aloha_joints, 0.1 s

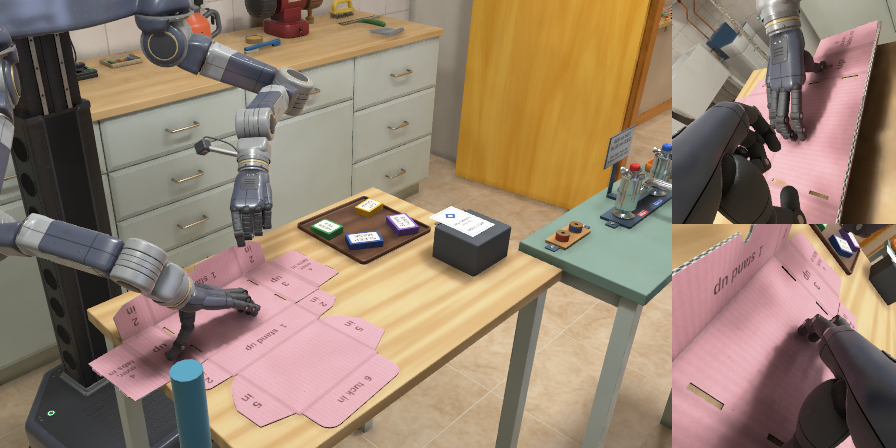R joints 34 56 -67 56 86 -73 -82, 561 -148 -4, 9 2 -100, 1 100 2, 96, tips 15 -37 105, 21 129 107, 3 132 107, -13 131 105, -30 124 84. L joints 40 65 -91 99 59 -47 9, 494 12 91, 10 -12 -99, -61 78 -16, 23, tips 16 -20 106, 16 -73 108, 6 -44 75, -10 -40 66, -21 -39 59. Torso joints 558. Base. Camera 1304 -756 741, -53 70 -48, 79 61 1
[0.696, 1.132, -1.582, 1.725, 1.023, -0.826, 0.149, 0.24, 0.016, -0.020, 0.106, 0.016, -0.073, 0.108, 0.006, -0.044, 0.075, -0.010, -0.040, 0.066, -0.021, -0.039, 0.059, 0.595, 0.975, -1.178, 0.974, 1.509, -1.281, -1.428, 1.00, 0.015, -0.037, 0.105, 0.021, 0.129, 0.107, 0.003, 0.132, 0.107, -0.013, 0.131, 0.105, -0.030, 0.124, 0.084, 0.558, 0.000, 0.000, 0.000]

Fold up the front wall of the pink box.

[0.692, 1.186, -1.543, 1.517, 1.378, -0.801, -0.274, 0.24, 0.016, -0.020, 0.106, 0.016, -0.073, 0.108, 0.006, -0.044, 0.075, -0.010, -0.040, 0.067, -0.021, -0.039, 0.059, 0.574, 0.971, -1.193, 0.939, 1.493, -1.278, -1.442, 1.00, 0.013, -0.032, 0.109, 0.023, 0.128, 0.109, 0.006, 0.114, 0.116, -0.013, 0.131, 0.105, -0.031, 0.125, 0.083, 0.557, 0.000, 0.000, 0.000]
